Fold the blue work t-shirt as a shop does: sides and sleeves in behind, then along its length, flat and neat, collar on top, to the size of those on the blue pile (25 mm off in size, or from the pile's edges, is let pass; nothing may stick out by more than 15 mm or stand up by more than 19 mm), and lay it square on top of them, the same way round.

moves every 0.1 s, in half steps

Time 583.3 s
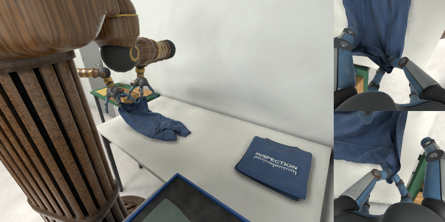C528 R434638580492599493479506598000t500500676i616500677m502520676r384500677e494535501 L397639543520598504519500402001t500504678i615500677m499483679r384500677e281554523

R482534514503498497500 L481534512491500504500
R482536514503498497500 L481536512493500503500e504508500
R486538514501498497500 L481536512492500501500e504506500
R488538512501498497500 L481536512493500503500e506512500
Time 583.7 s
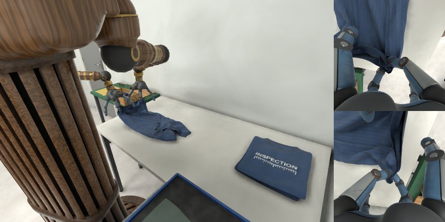C528 R430647583494600493477506597000t500500676i616500677m502520676r384500677e484541503 L393647546518598497519493402001t500504678i615500677m499483679r384500677e281556522

R487536510503498497500 L484536509493500503500e511516500
R489536509503496497500 L488538507493500503500e512516502
R490534508 L488536507493498503500
R490534506501498497500 L490534506493498503500
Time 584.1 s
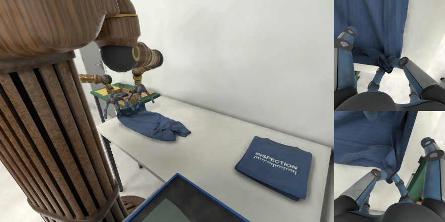C528 R427655586496600493475506597000t500500676i616500677m502520676r384500677e475547504 L389656548516598491519488403001t500504678i615500677m499483679r384500677e283560521

R492530508501498497500 L492530506493500503500
R495528504501498497500 L493528503495500504500
R496522502 L494524500497500503500
R496516500 L497518499496500502500
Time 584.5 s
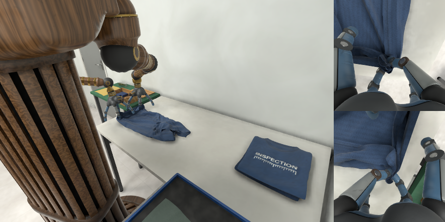C528 R426661588498600493474507596000t500500676i616500677m502520676r384500677e466552504 L387662549514598486520484403001t500504678i615500677m499483679r384500677e285563521

R499508498 L497508499
R501502497
hold
L501498497
hold
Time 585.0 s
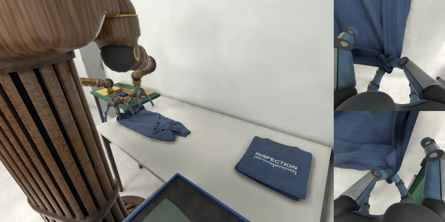C528 R425664589498600493474506596000t500500676i616500677m502520676r384500677e465553504 L387664549514598485520482404001t500504678i615500677m499483679r384500677e285563521

hold
R502496495
R503496492
hold
hold
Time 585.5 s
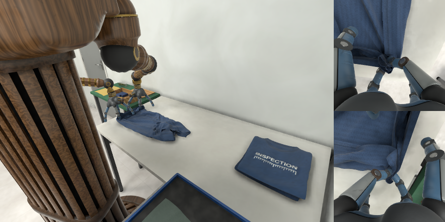C528 R426664588498600493474506596000t500500676i616500677m502520676r384500677e466553504 L387664549514598485520483404001t500504678i615500677m499483679r384500677e285563521

hold
hold
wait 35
R501498497t500514489i504500498m498475485r496500498 L502500499503500503500t500483487i504500499m501529480r497500499
R501500497t500499497i515500492m498486494r484500491 L502502499506500504500t500497495i516500492m501515491r485500492
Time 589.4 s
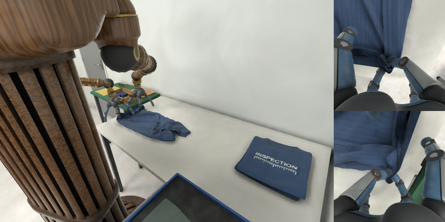C528 R426664588498600493474506596001t500499676i617500676m502520676r383500676e465553504 L387664550513598487520484403001t500505678i617500676m499484678r382500676e286563522

R500502496503500501500t500488500i522500487m498498501r483500491 L501502497506500504500t500516502i527500484m501500498r479500488
R500502496504500500500t500483503m498503503r479500487 L499502498506500504500t500516502i521500486m501494501r478500486
R501502497504500500500t500480503i516500489m498506504r483500487e496498500 L502502499506500504500t500516501i516500488m501491502r482500487
R501502497505500502500t500486502i511500491m499505502r488500490e498498501 L502502499506500504500t500508500i508500493m500493502e510492509
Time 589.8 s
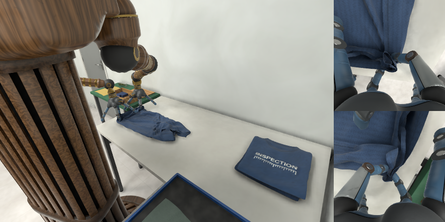C528 R425665589498600495474504596018t500483678i638500664m500520678r362500664e467553504 L387665550510599490520488403020t500520679i640500662m500481678r360500662e286563522

R501500497505500502500t500495501r492500493 L499502498506500504500t500502500
R501502497505500502500t500501500i503500497 L500502500508500503500t500499500
R496504500507498501500i503500497 L498504501508500503500m500501500
R491502504507496501500i503500497 L493502505510500504500t500496498i498500502m500506498r502500502
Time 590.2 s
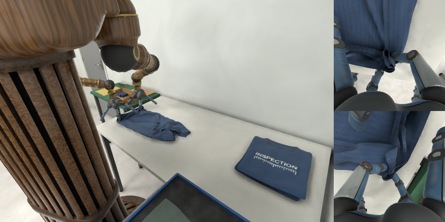C528 R425666589497600500473499596025t500478679i642500661m500522679r354500657e470552503 L386666551508600495521494402025t500522679i646500658m500478679r355500658e287562523

R488500507507494501500i503500497m500499500 L489500509510500504500t500495498i492500506m500508497r508500506
R487500510509494501500i503500497 L486500512512500504500t500496498m500506497
R486500512511494500500i503500497 L485502515513500505500i492500506m500502499r508500506
R484498513512494502500i506500495 L483500516511500506500t500501501i494500504m500499501r507500505
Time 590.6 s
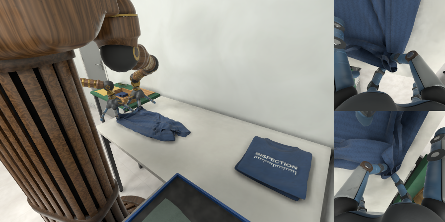C528 R422666593497600506469494595024t500478679i639500663m500522679r354500657e468552503 L383667554505600504521503402014t500518677i638500664m500485676r363500664e286561523

R480494515510494504500 L479496517510500502500i496500503m500497502r504500503
R479490517509494505500 L476492521507500501500t500502501i499500501r501500501
R481486517508494503500 L475488519507500501500i502500499r497500498e489484500
R485480511507496501500 L476484516i504500497r495500497
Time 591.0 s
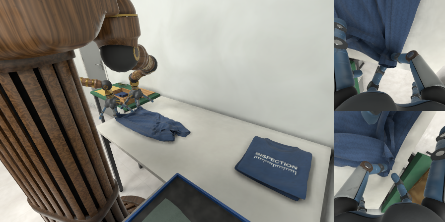C528 R417665597494599512465486593024t500478679i646500658m500521679r354500657e467553504 L377665560503599511521510403019t500520678i636500665m500482678r364500666e283558522

R493474505 L486480508503500501500i505500497r495500496
R500474500 L494476500i505500497r496500497
R505472496 L498474496i503500497r496500496
R506470493498500501500 L500472494499500498500i502500498m500499501
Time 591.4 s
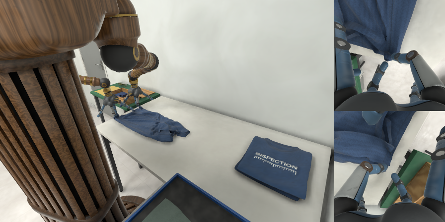C528 R416659598493599513465485592024t500478679i646500658m500521679r354500657e469550504 L376660560503599511521510403019t500520678i640500663m500482678r362500665e280555522

R507468495e498484505 L500470494t500502501i505500496m500496501r495500496
R508470492496502502500 L498468494499500498500i509500492r495500496
R510470492496504500500 L500468494498500496500i508500493r495500496
R511472491496504500500 L500470496497500497500r495500496e492482501
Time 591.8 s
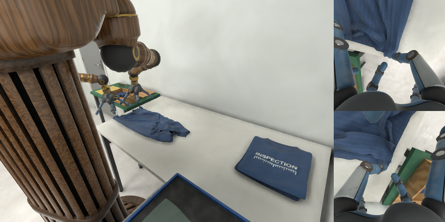C528 R418653597494599511466488593024t500478679i646500658m500521679r354500657e472545505 L375654559506599510521509403024t500522679i646500658m500478679r358500661e277553520

R509476490496502500500 L500474496497500497500i501500498r496500496
R509480490496502500500 L502478495
R504486494 L500486496r497500497
Li504500496r495500496
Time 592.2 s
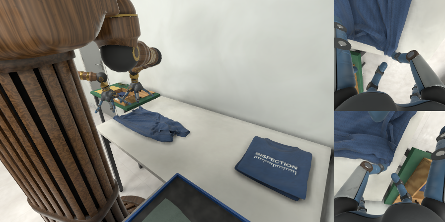C528 R419650596494599509467490594024t500478679i646500658m500521679r354500657e474543505 L375650559507599509521507403024t500522679i641500662m500478679r358500661e276550520

Li505500496
Lr496500497
R503498497 Li504500496r499500499
Li501500499
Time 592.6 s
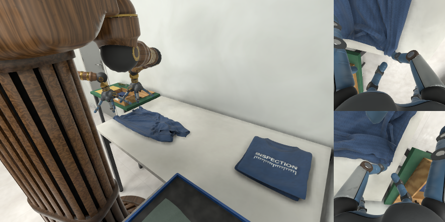C528 R419650596494599508467490594024t500478679i646500658m500521679r354500657e474543505 L375650559507599509521507403024t500522679i646500658m500478679r354500657e276550520

hold
R503498497
hold
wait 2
R512494486t500498500m500502500 L512494488t500503500m500497500
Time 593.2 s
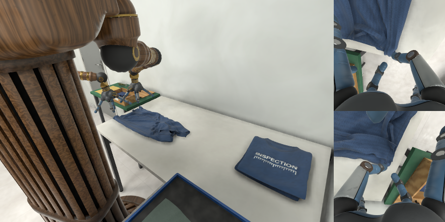C528 R420650596494599508467490594024t500478679i646500658m500521679r354500657e474543505 L375650559506599509521507403024t500522679i646500658m500478679r356500659e276550520

R523490477 L523492477
R534486473498500501500 L532488472t500502500
R539484469e541486494 L536486467500502500500e521502515
R540484466498502501500e546482491 L539486464e525500518
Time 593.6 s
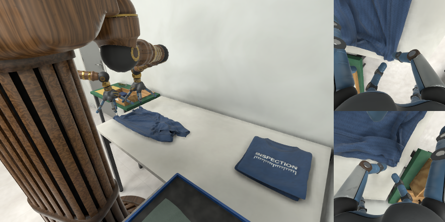C528 R427647590494599508468490594027t500476679i646500658m500523679r354500657e485540504 L382648553507599509520507402030t500525679i646500658m500475679r356500659e279551522

R544482464498502501500e549484488 L540486461e527504519
R548482460e555486486 L544486460e532510519
R552482459496500502500e558486482 L551484455500502500500e537508521
R556482457496502502500e558486478 L553486452
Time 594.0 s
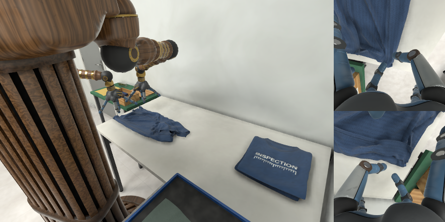C528 R437644582493600507469491595027t500476679i646500658m500523679r354500657e499534500 L392645544507599509520507402030t500525679i646500658m500475679r356500659e285552526

R559482454e561486475 L557486450500502500500
R562484450e562484472 L559486449
R563486450496502500500 L561488449500502500500
R565486449 L563490448
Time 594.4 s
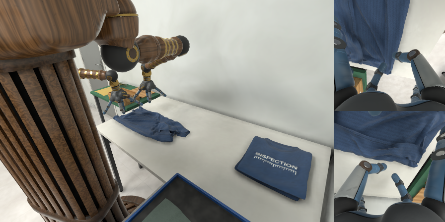C528 R451641571493600506470492595027t500476679i646500658m500523679r354500657e514529493 L405642533507599509519507402030t500525679i646500658m500475679r356500659e296555531

R567490448e561488464 L564492445500502500500e566520522
R571494447498502501500e559486460 L567494444e573518524
R572496444496502500500e557490459 L569496443500502500500e578522520
R574496443496502500500e555494455 L571498442e582524515
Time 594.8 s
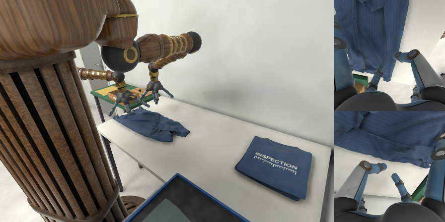C528 R466640560494600505471494595027t500476679i646500658m500523679r354500657e528526483 L420641521507599509518507402030t500525679i646500658m500475679r356500659e312559536

R573498446e554494453 L571500442500502500500e583522513
R575500445497502499500e552492452 L571500442499504498500e584522508
R574498443497502499500e549492451 L572500444e587520505
R572498444497502499500e547492448 L573500446500502500500e590518503
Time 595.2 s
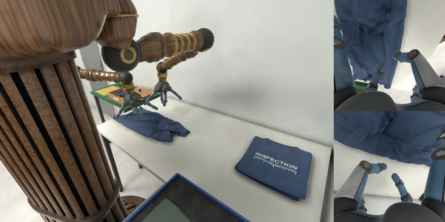C528 R483640548494600504472495596027t500476679i646500658m500523679r354500657e541522471 L436642509507599508516507402030t500525679i646500658m500475679r356500659e331564538

R573498446496502500500e543492447 L573502446498502501500e592518498
R573498446e541494448 L571502447e588518493
R571498447e540492444 L571500447499504498500e585514491
R569498447497502499500e536492446 L567502448e583512487
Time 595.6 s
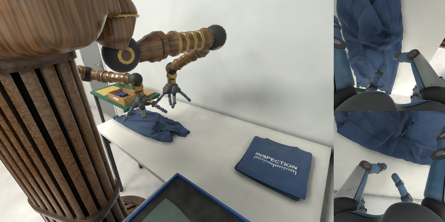C528 R499640536494600502473496596027t500476679i646500658m500523679r354500657e551520458 L452642497506600507514506401030t500525679i646500658m500475679r356500659e351567536

R566496446e534492447 L565502449500502500500e581510486
R563498450e530494446 L562502450498502501500e577510483
R562498450e528496447 L560500451e572508481
R561500453e524496449 L557504455499502498500e567506479
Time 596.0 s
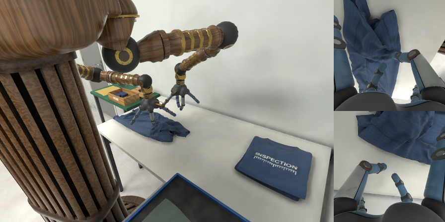C528 R513639525494600502474497596027t500476679i646500658m500523679r354500657e558517444 L466643486505600506513505401030t500525679i646500658m500475679r356500659e369569532

R557502455e521498452 L555508455499504498500e564506476
R553506456e518500456 L549512458e560510473
R549508458 L547516461498502501500e556510472
R547508461 L544518464498502501500e554508473
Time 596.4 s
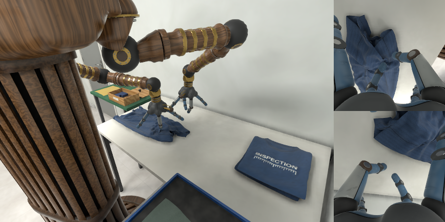C528 R524641516494600502474497596027t500476679i646500658m500523679r354500657e563516433 L476646478504600505511504401030t500525679i646500658m500475679r356500659e383571526

R544508464 L542518465e549506473
R536508467 L536516467500502500500
R533508469 L532514472
R530508472 L526514474498502501500
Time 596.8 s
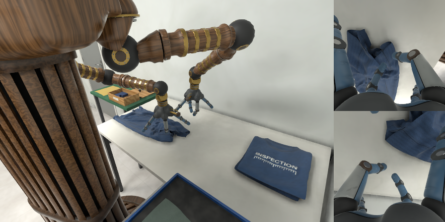C528 R534644508494600502474497596027t500476679i646500658m500523679r354500657e565516424 L486650471502600504510504401030t500525679i646500658m500475679r356500659e393572520

R524504479 L521512478
R512502488 L512506488
R502500495
hold
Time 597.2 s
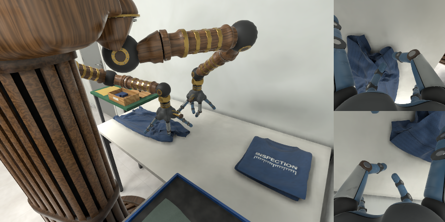C528 R537644506494600502474497596027t500476679i646500658m500523679r354500657e566517421 L488652468502600504509503400030t500525679i646500658m500475679r356500659e397573518

hold
hold
hold
R497496499 L497498497
R494496500 L495498498
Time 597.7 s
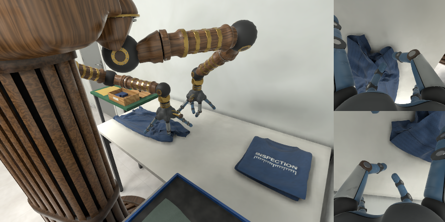C528 R537644506494600501474497596027t500476679i646500658m500523679r354500657e566517421 L488652468502600504509503400030t500525679i646500658m500475679r356500659e397573518

hold
hold
hold
L499506498500498500500t500498500m500502500
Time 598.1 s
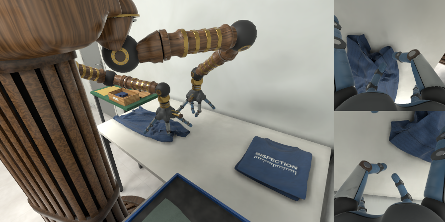C528 R536644507494600501474497596027t500476679i646500658m500523679r354500657e566517421 L488652468502600504509503400030t500525679i646500658m500475679r356500659e396573518

L500512496500496500500t500498499m500503499
L502518495500492500500t500492496i497500503m500511495r501500501e508506492
L502520495498490501500t500499499i500500499m500502499r498500498e511506489
L501524493499490503500t500494497i498500502m500508496r501500500
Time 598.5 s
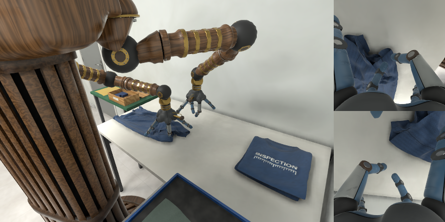C528 R536644506494600501474497596027t500476679i646500658m500523679r354500657e566517421 L489655468502600503514503401019t500520677i645500659m500481677r356500660e397575516

L502526495499492503500t500491496i495500504m500513493r504500503
L500528496500494500500t500488494i492500506m500517490r508500506
L500528496500494500500t500505504i502500498m500493505r494500495
L500530494500494500500t500506503i504500497m500492505r491500492
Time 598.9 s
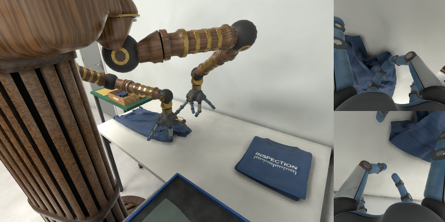C528 R536644506494600501474497596027t500476679i646500658m500523679r354500657e566517422 L490662467500600503520503402000t500512673i639500663m500493670r366500667e398578513

L498528496t500510505i507500494m500486508r492500494
L499526498t500504502r494500495e504506494
L500522500500498500500
L498518501
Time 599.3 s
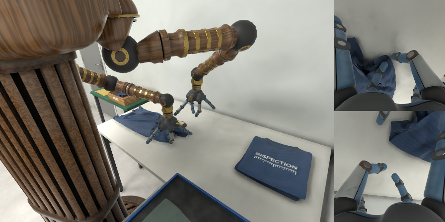C528 R536644506494600501474497596027t500476679i646500658m500523679r354500657e566517421 L490668467499600503522503403022t500521679i642500661m500480678r355500658e399580511

L497514499i503500497m500499501
L497508497i503500497
Li503500497
Li503500497m500498502
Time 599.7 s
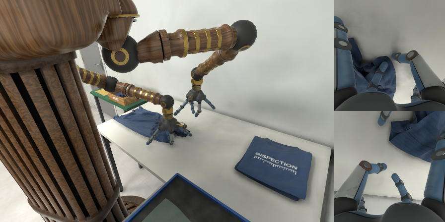C528 R536644506494600501474497596027t500476679i646500658m500523679r354500657e566517421 L490670467499600503522503403021t500521679i640500663m500480678r355500659e399581511

Li503500497
Lt500497500i507500494m500500501
Lt500495500m500503501
Lt500495500m500504501
Lt500495500
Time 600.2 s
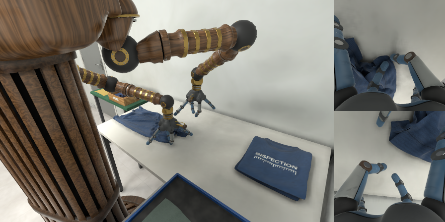C528 R536644506494600501474497596027t500476679i646500658m500523679r354500657e566517421 L490670467499600503522503403014t500517679i645500659m500484678r355500659e399581511

Lt500495500m500504501
Lt500495500m500504501
Lt500495500
Lt500494500m500504501
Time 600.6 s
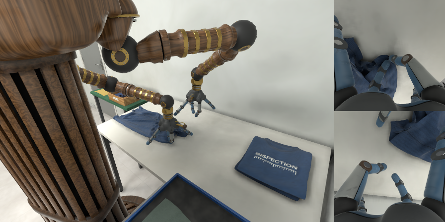C528 R536644506494600501474497596027t500476679i646500658m500523679r354500657e566517421 L490670467499600503522503403002t500511680i646500658m500490678r355500659e399581511

Lt500494500m500504501
Lt500493499m500499500
Lt500492497m500506497r499500499
Lt500483490i497500503m500520488r502500502
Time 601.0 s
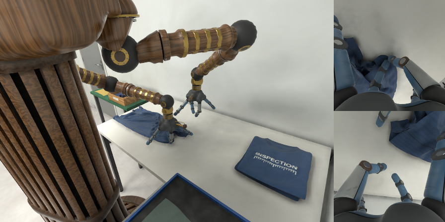C528 R536644506494600501474497596027t500476679i646500658m500523679r354500657e566517421 L490670466499600503522503403000t500509681i646500658m500490679r355500659e399581511

Lt500476484i493500506m500532479r506500505
Lt500473481i491500508m500536474r509500507
Lt500473481i492500507r510500507
Li492500506r507500505
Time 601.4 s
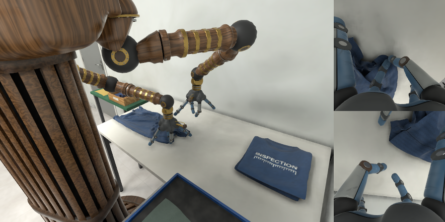C528 R536644507494600501474497596027t500476679i646500658m500523679r354500657e566517421 L490670467499600503522503403000t500509681i637500665m500492679r369500670e399581511

Li492500506r503500502
Li494500504m500533475
Li494500504
Li497500502
Li497500502r497500498
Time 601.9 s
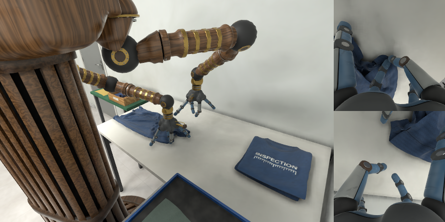C528 R536644506494600501474497596027t500476679i646500658m500523679r354500657e566517421 L490670467499600503522503403000t500509681i628500672m500492679r374500673e399581511

hold
hold
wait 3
Rt500502499m500497499r501500501 L498496494501502497500r498500498
Rt500505498i498500502m500493497r504500504 L497486493503502497500
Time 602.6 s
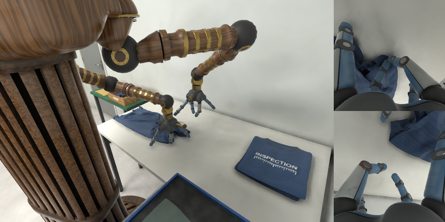C528 R536644506494600501474497596026t500477679i646500658m500522679r354500657e566517421 L490669466500600504522503402000t500509680i627500672m500492679r375500673e398581511

Rt500502499i500500499m500498499r501500501 L496478491506504498500
Rt500504498i498500501m500494497r503500503 L496472491507504497500
Rt500499502i501500498m500503502r499500499 L496472486509506496500e514482503
R497498497t500501500i503500497m500499500 L497476482509506496500t500476483e518482501
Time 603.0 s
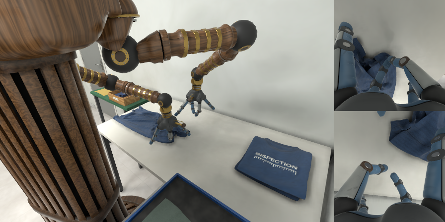C528 R536644506494600501474497596019t500480678i640500663m500519677r357500660e566517421 L490664464503599510518509402000t500507679i627500672m500495677r377500675e400579512

R492502492502498499500t500503499i502500498m500496498r501500501 L497484477510506498500
R488504488502496499500t500499500i508500493m500502501r497500497 L496490476512506497500m500530477
R484504483502494499500e500496500 L495490472512508497500
R483506479499494498500i508500493r497500497e501498497 L493492468512508497500
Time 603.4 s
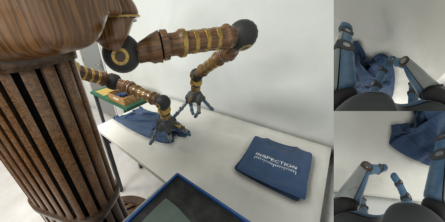C528 R534645504495600502470496595021t500479678i646500658m500520678r357500660e566516421 L489661459506598518513517402000t500507680i627500672m500495677r377500675e403577510

R479508476499492498500i502500498r496500497e501508497 L493494464510508498500
R478512474500492500500e501506497 L493496464510506498500t500478485i498500501m500526480r496500497
R478514474502490499500r497500497e501504497 L493496464510506498500t500484489i494500503m500518487r499500500
R478516474501490497500r499500499e500512500 L494500466511506500500t500491494i492500505m500509494r501500501
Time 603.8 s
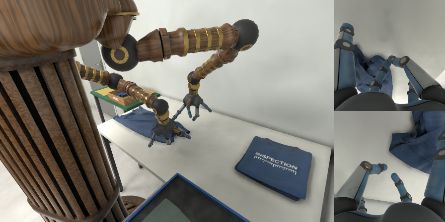C528 R530649498495600502464496593023t500479678i646500658m500521679r354500657e566516420 L488661451508597525509524403000t500508680i623500674m500495677r378500676e408575506

R477516475499490498500 L494500470509506501500t500497497m500500499r498500499
R479518476499490498500 L496498476506504500500t500498497i501500499m500499499r493500495
R480520478501490497500 L496498484i512500492r489500493
R479518481502492499500 Lt500497498i515500490r488500492
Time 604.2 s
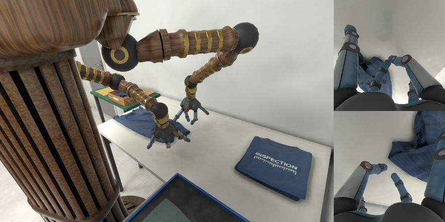C528 R526652494497600502458497590023t500479678i646500658m500521679r354500657e567519419 L488661447509595528506528404000t500509678i620500677m500493677r375500674e412576502

R482518482500492500500 Li516500489r489500492
R486518482499492498500 Li512500492r492500494
R488516488499494498500 Li509500493
R489512489499496498500
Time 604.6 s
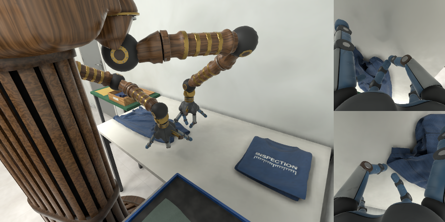C528 R523657491497600502452497588023t500479678i646500658m500521679r354500657e567522419 L488661447509596528506528404000t500509679i633500668m500493677r367500669e412576502

Lr495500496
Li505500496
R497498499
Lr495500496
L496498502
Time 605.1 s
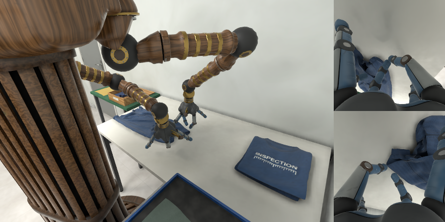C528 R523658490498600502452497588023t500479678i646500658m500521679r354500657e567522419 L488661447509596528506528404000t500509679i633500668m500493677r367500668e412576502

R502498506500504500500 L497498508493500499500t500501499i509500493m500497500
R509496511501508502500 L495496515485500500500t500509500m500490502r495500496
R514496518500510504500 L495496524481500501500t500514501i507500495m500485502r488500490
R519496520500512504500 L496496528478502500500t500512501i505500496
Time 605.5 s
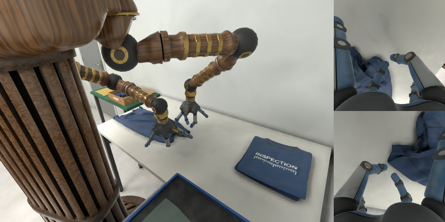C528 R525657493496600502456497590023t500479678i646500658m500521679r354500657e567523419 L488660450509598519506519402011t500516678i640500663m500485678r365500667e406577507

R521496524501516502500 L494496528477502501500t500506500i505500495m500493501
R523494525501516502500 L495498530477500501500t500501500i505500495r492500493e457502531
R523494523502516504500 L497500529478500500500t500499500r495500496
R520494522502514504500 L498502527478500500500i505500496m500501500r496500496
